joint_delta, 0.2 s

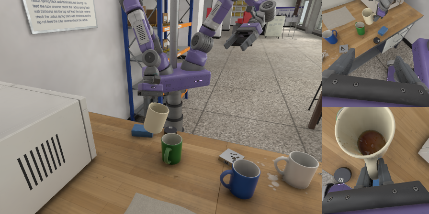R joints 21 26 3 119 93 -22 52, 466 -346 149, 37 -20 -91, 5 -97 23, 18. L joints 0 11 -4 107 36 64 68, 422 87 385, 7 -77 -63, -100 -2 -8, 94. Torso joints 327. Camera 1128 -570 522, -83 34 -44, 38 92 0

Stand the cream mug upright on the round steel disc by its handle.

R578478532515595594322482 L500499500501500500500500
